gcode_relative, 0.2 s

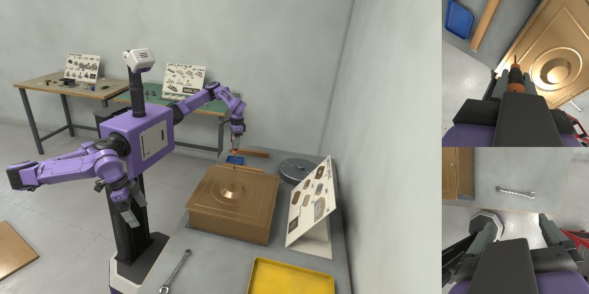R 377 -408 274, 34 16 -93, 42 -91 0, 94. L 445 263 251, 1 0 -100, 59 -81 1, 30. Base. Camera 942 -961 941, -38 80 -47, 89 45 3

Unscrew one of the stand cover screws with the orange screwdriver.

T1 G91 G1 X0.0 Y0.0 Z0.0 A0.0 B0.0 C0.0 S94.0
T2 G91 G1 X-0.2 Y0.3 Z0.2 A0.0 B0.1 C22.9 S0.2
